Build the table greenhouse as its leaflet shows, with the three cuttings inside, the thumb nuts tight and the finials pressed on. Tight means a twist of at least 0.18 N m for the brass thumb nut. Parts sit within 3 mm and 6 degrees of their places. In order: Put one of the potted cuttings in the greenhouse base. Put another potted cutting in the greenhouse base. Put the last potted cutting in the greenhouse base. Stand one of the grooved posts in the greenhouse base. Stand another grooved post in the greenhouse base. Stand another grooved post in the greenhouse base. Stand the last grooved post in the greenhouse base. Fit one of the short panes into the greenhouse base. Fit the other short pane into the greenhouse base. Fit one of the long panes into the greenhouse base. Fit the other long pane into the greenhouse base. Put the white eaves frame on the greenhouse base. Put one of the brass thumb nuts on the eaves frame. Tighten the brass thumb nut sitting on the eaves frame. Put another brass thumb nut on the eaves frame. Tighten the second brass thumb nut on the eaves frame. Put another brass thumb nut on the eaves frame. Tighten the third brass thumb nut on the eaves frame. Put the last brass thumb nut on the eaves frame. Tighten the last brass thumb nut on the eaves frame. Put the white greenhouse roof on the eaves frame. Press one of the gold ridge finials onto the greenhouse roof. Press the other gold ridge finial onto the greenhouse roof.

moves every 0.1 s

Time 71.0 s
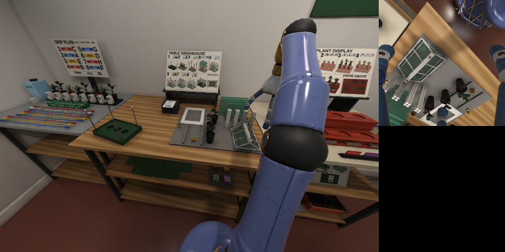C535 R574565357500600500400500490142t500418647i571541647m429541647e548545293

hold
R500499500
R500496500e500496500
R500491500e500491499
R500487500e500486499
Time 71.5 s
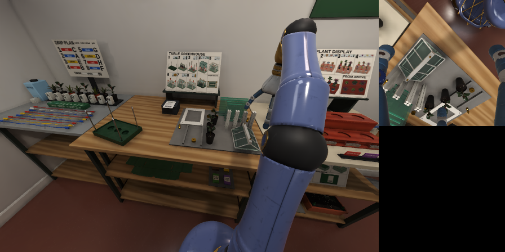C535 R574565357500600500401500490142t500418647i571541647m429541647e548545293

R500484500e500483499
R500480500e500481500
R500476500e500480502
R500473500e500479502
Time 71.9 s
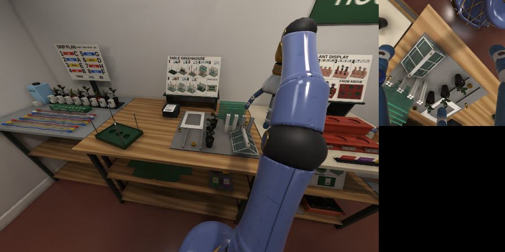C535 R574564357500600500400500490142t500418647i571541647m429541647e548545293

R500474500e500478500
R500476500e500478499
R500478500e500478500
R500476500e500478499
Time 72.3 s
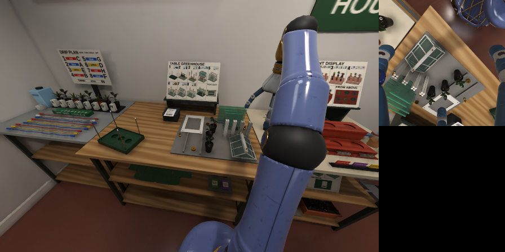C535 R574564357500600500400500490142t500418647i571541647m429541647e548545293

R500476500e500478499
R500477500e500478500
R500478500e500478500
R500477500e500478500
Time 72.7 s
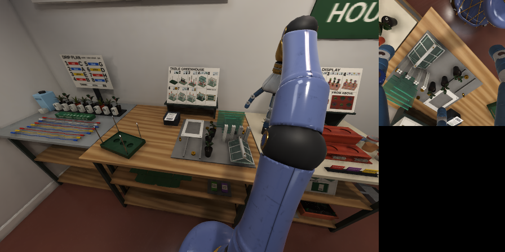C535 R574564357500600500401500490142t500418647i571541647m429541647e548545293

R500476500e500478500
R500476500e500478500
R500477500e500478500
R501477500e500478500
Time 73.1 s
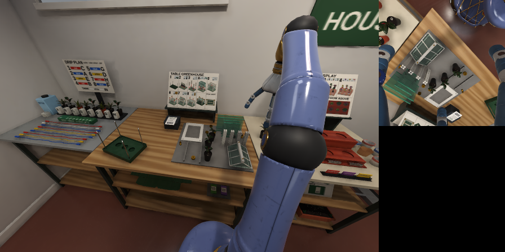C535 R574564357500600500401500490142t500418647i571541647m429541647e548545293

R500477500e500478500
R500477500e500478500
R500477500e500478500
R500476500e500478500
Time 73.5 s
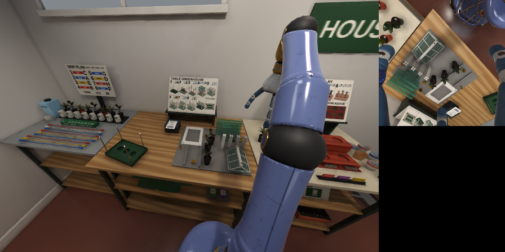C535 R574564357500600500400500490142t500418647i571541647m429541647e548545293

R500476500e500478500
R500476500e500478500
R500477501e500478500
R500477501e500478500
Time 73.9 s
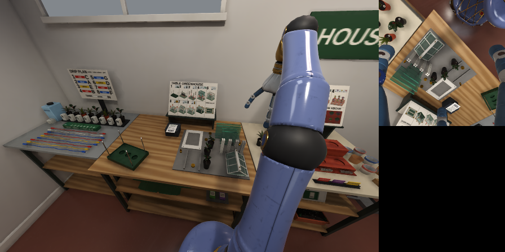C535 R574564357500600501400500490142t500418647i571541647m429541647e548544293

R500477500e500478500
R500477500e500478500
R500478500e500478500
R500482500e499477498
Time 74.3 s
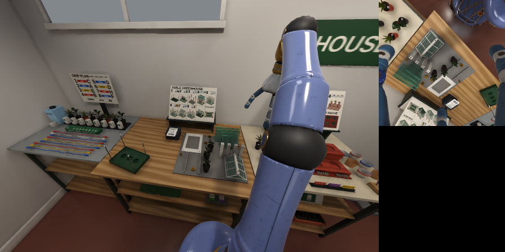C535 R574564357500600500401500490142t500418647i571541647m429541647e548545294

R500486500e499480497
R500489500e499486498
R500493500e500493500
hold
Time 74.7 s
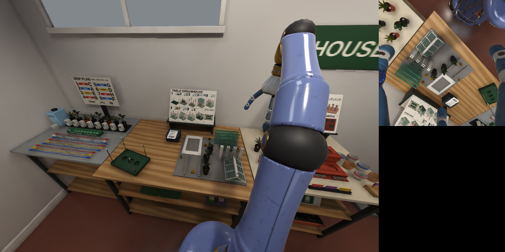C535 R574565357500600500401500490142t500418647i571541647m429541647e548545293

hold
hold
B502502499
B507506497
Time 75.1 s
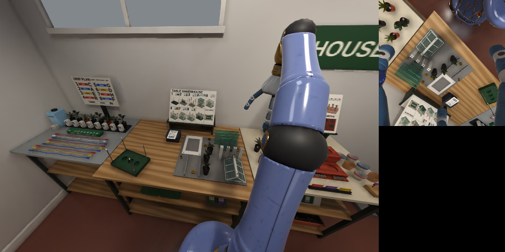C535 R574565357499600500400499490142t500418647i571541647m429541647e548545293

B513511494
R499500501 B519517491
B524522488
B530526485
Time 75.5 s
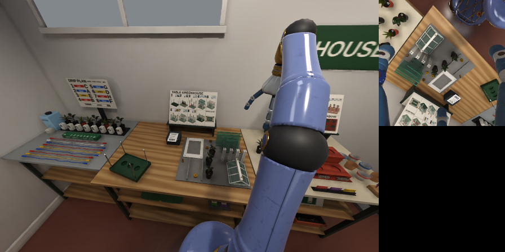C535 R574565357500600500400500490142t500418647i571541647m429541647e549545291

B535530483
B538534481
B541536479
B544538478
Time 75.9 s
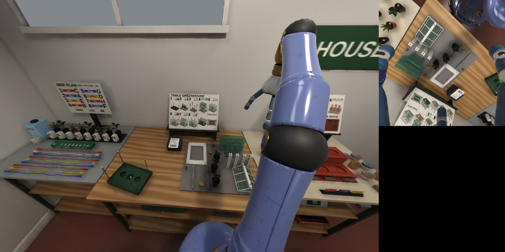C535 R574565357500600500400500490142t500418647i571541647m429541647e548545293

B546540478
B547541478
B546540478
B545538478
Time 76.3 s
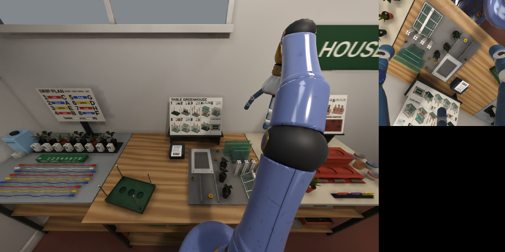C535 R574565357500600500401500490142t500418647i571541647m429541647e550545290

B542537479
B540535480
B536531482
B531527485
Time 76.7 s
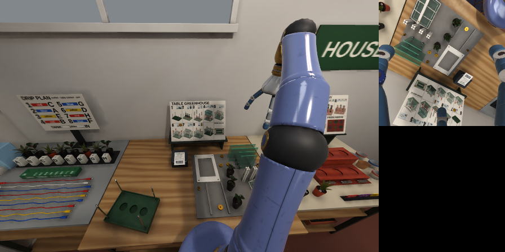C535 R574565357500600500401500490142t500418647i571541647m429541647e549545292

B526523487
B521519490
B515514493
B508508496
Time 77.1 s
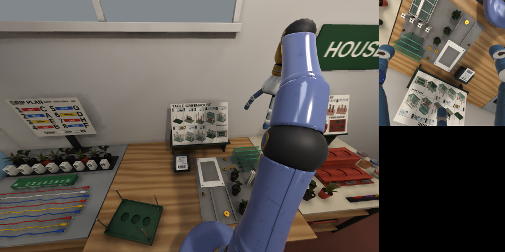C535 R574565357500600500401500490142t500418647i571541647m429541647e549545292

hold
hold
hold
hold
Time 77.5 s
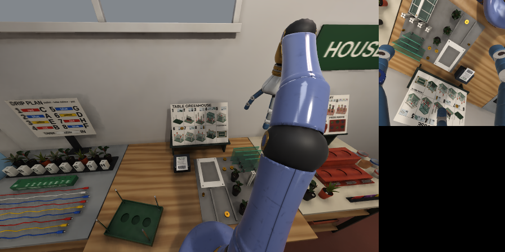C535 R574565357500600500400500490142t500418647i571541647m429541647e548545292

hold
hold
R500513496500499500500t500504500i496498500m504498500
R500527491500498500500t500510500i492495500m508495500
R500538485500497500500t500512500i490494500m510494500
